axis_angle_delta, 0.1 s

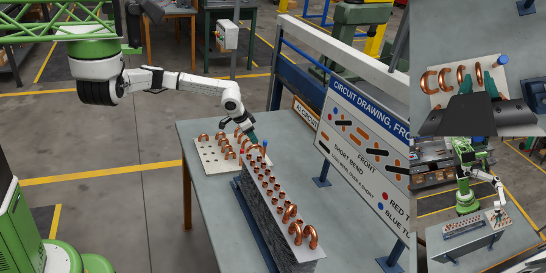R 902 186 96, 50 0 -86, 0 -100 0, 29. Base. Camera 426 -890 856, 20 81 -55, 97 -22 2

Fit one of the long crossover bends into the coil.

position: 0.1 -0.1 -0.4; rotation: 0.66 -0.68 -0.30 0.1
base: 0.0 0.0 0.0
